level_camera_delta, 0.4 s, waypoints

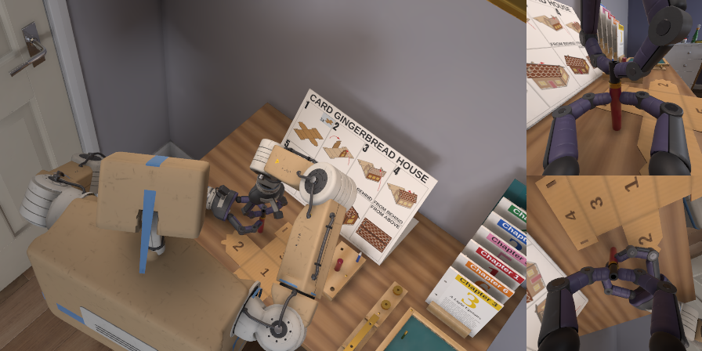R 114 1533 877, -2 100 0, -94 -2 -33, 7, tips 0 -13 129, 0 11 130. L 122 1563 876, 93 3 -37, -37 0 -93, 8, tips 0 14 129, 0 -11 130. Base. Camera 1628, 6 84 55, 100 -8 0

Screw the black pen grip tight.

R500500500500509500493t500510495i500486492 L500501500500500500492t500487492i500522483 B500500500
